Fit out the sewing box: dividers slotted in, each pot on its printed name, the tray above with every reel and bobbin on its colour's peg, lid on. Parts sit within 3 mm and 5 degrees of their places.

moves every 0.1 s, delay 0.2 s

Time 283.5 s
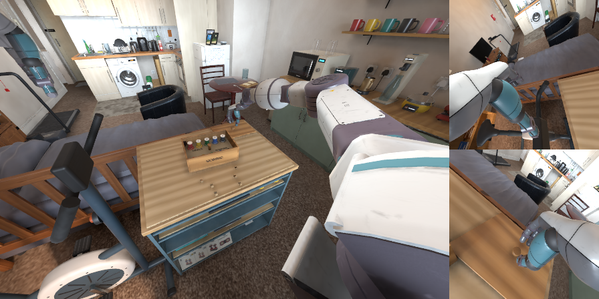C540 R514639485500600500441500581036t521530653i534586654m509587654e581548370 L375535356499600500573501432119t522514652i530370654m506370654e375551249

R500500500500502500500
hold
hold
R500500500
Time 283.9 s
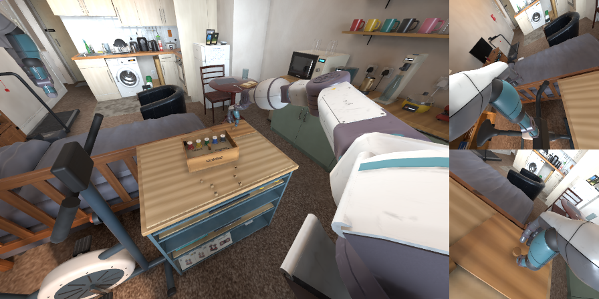C540 R514639485500600499447501585036t521530653i534586654m509587654e581547370 L375535356499600500573501432119t522514652i530370654m506370654e375551249

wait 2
R498505500
R497511500500501500500
R496516500
R498517501t500504500i500499500m500499500
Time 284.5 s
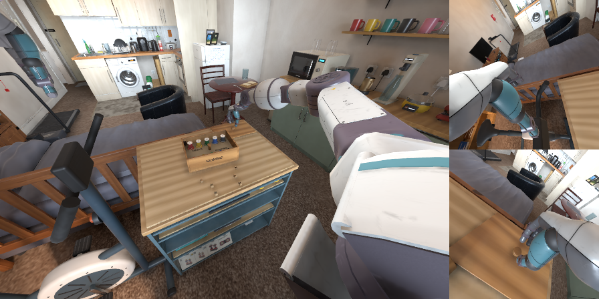C540 R513640485500600499447501585036t521530653i534586654m509587654e581547370 L375535356499600500573501432119t522514652i530370654m506370654e375551249

R499514501t500507500i500496500m500496500
R500510500
R500505499501500500500t500505500i500496500m500496500
Rt500500499i500496500m500496500
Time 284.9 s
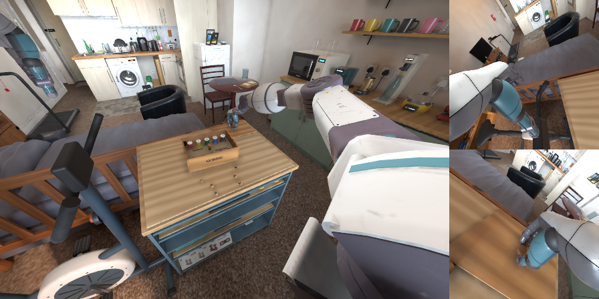C540 R513646485500600499448501585032t521533653i533585654m509585654e578550371 L375535356499600500573501432119t522514652i530370654m506370654e375551249

Ri500496500m500496500
Rt500499500i500496500m500496500
Rt500499500i500496500m500496500
Rt500499500i500495500m500496500
